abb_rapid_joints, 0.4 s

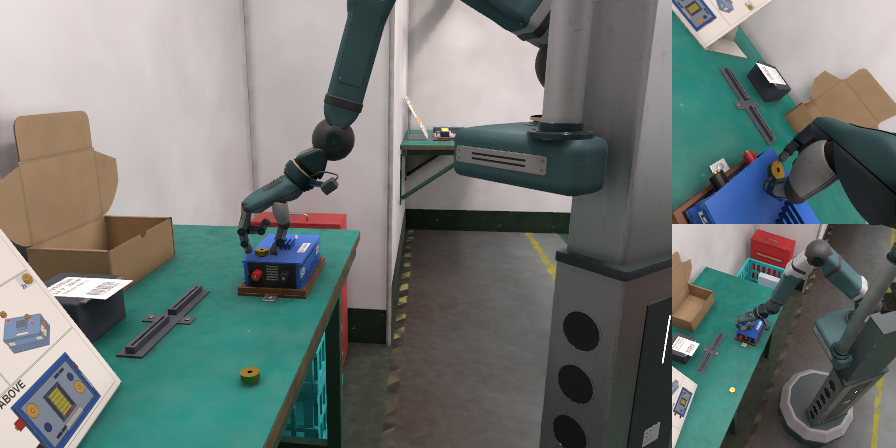R joints -59 47 117 -27 -8, 327 473 83, 13 6 -99, 41 91 11, 17, tips 17 25 124, 15 70 126, 6 43 74. Torso joints 719. Base. Camera -556 841 376, 83 -50 -26, -52 -86 -1
MoveAbsJ [-59.4,46.8,116.9,-27.1,-7.7], vmax, fine, tool0;
g_MoveTo 16.8;
Set_thumb [16.7,24.8,124.4];
Set_index [15.4,70.4,125.6];
Set_middle [5.9,42.9,73.5];
Set_torso [719.0];
Set_base [0.0,0.0,0.0];

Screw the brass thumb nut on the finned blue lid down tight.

MoveAbsJ [-60.9,46.9,116.6,-27.0,-27.1], vmax, fine, tool0;
g_MoveTo 18.9;
Set_thumb [12.9,22.1,124.3];
Set_index [15.3,69.8,125.6];
Set_middle [5.8,43.6,73.2];
